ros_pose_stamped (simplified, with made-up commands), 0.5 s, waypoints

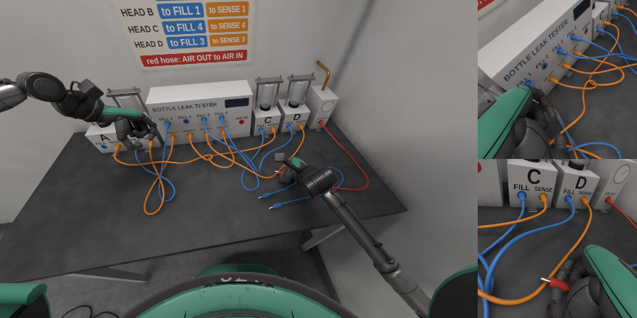R 441 -155 845, 17 33 -93, 89 -45 1, 1, tips 18 35 105, 19 57 107, 6 44 63, -10 41 57, -22 41 52. L 442 270 1004, -27 -24 -93, -92 34 18, 14, tips 17 -27 106, 17 -67 107, 7 -44 74, -10 -40 66, -21 -39 60. Base. Head 0 47. Camera 108 1 1351, 63 0 -78, 0 -100 0
right_pose: {position: {x: 0.4410, y: -0.1546, z: 0.8450}, orientation: {x: -0.835, y: -0.515, z: -0.164, w: 0.098}}
right_gripper: {position: 0.0005}
right_thumb: {thumb_x: 0.0184, thumb_y: 0.0349, thumb_z: 0.1052}
right_index: {index_x: 0.0187, index_y: 0.0566, index_z: 0.1067}
right_middle: {middle_x: 0.0065, middle_y: 0.0442, middle_z: 0.0634}
right_ring: {ring_x: -0.0099, ring_y: 0.0412, ring_z: 0.0568}
right_little: {little_x: -0.0216, little_y: 0.0410, little_z: 0.0517}
left_pose: {position: {x: 0.4424, y: 0.2698, z: 1.0036}, orientation: {x: 0.574, y: -0.798, z: 0.019, w: 0.182}}
left_gripper: {position: 0.0136}
left_thumb: {thumb_x: 0.0172, thumb_y: -0.0267, thumb_z: 0.1063}
left_index: {index_x: 0.0173, index_y: -0.0670, index_z: 0.1074}
left_middle: {middle_x: 0.0066, middle_y: -0.0436, middle_z: 0.0744}
left_ring: {ring_x: -0.0095, ring_y: -0.0404, ring_z: 0.0660}
left_little: {little_x: -0.0209, little_y: -0.0388, little_z: 0.0595}
base: {forward: 0.0000, left: 0.0000, turn_left: 0.000}
head: {pan: 0.001, tilt: 0.821}

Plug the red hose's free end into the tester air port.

right_pose: {position: {x: 0.4310, y: -0.1746, z: 0.8550}, orientation: {x: -0.836, y: -0.515, z: -0.163, w: 0.098}}
right_gripper: {position: 0.0000}
right_thumb: {thumb_x: 0.0193, thumb_y: 0.0479, thumb_z: 0.0984}
right_index: {index_x: 0.0216, index_y: 0.0437, index_z: 0.0992}
right_middle: {middle_x: 0.0064, middle_y: 0.0461, middle_z: 0.0606}
right_ring: {ring_x: -0.0099, ring_y: 0.0422, ring_z: 0.0558}
right_little: {little_x: -0.0219, little_y: 0.0429, little_z: 0.0500}
left_pose: {position: {x: 0.4419, y: 0.2700, z: 1.0028}, orientation: {x: 0.574, y: -0.798, z: 0.019, w: 0.182}}
left_gripper: {position: 0.0140}
left_index: {index_x: 0.0173, index_y: -0.0672, index_z: 0.1074}
left_middle: {middle_x: 0.0066, middle_y: -0.0436, middle_z: 0.0745}
left_ring: {ring_x: -0.0096, ring_y: -0.0405, ring_z: 0.0657}
left_little: {little_x: -0.0215, little_y: -0.0389, little_z: 0.0595}
base: {forward: -0.0002, left: 0.0000, turn_left: 0.000}
